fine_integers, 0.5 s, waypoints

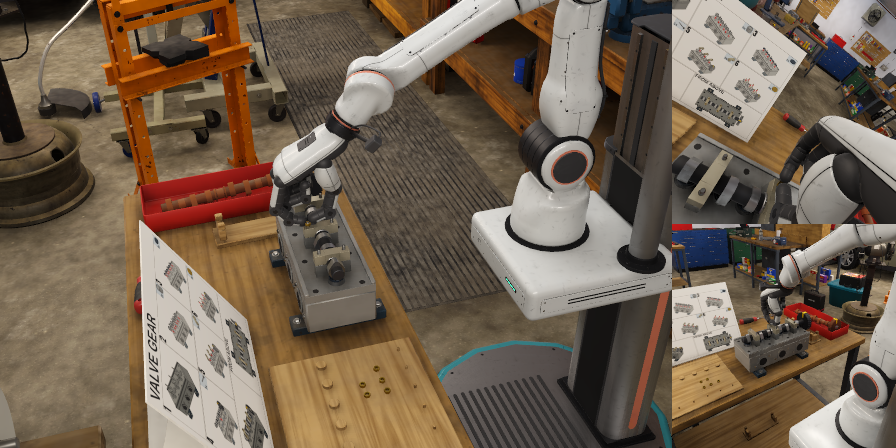R 562 -8 153, 0 1 -100, 99 -11 -1, 0, tips 24 54 155, 26 78 157, 10 64 91, -14 60 81, -31 59 74. Base. Camera 758 1172 958, -17 -81 -56, -97 24 -5
56222,-824,15341,-23374,-20882,-6,0,2390,5371,15482,2632,7796,15671,955,6374,9104,-1419,6016,8122,-3112,5890,7406,0,0,0

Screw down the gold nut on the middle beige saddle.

56085,-710,15320,-27435,-15248,96,0,2667,6480,14986,2803,6803,15177,954,6394,9049,-1412,6088,8003,-3103,5944,7279,0,-3,-1
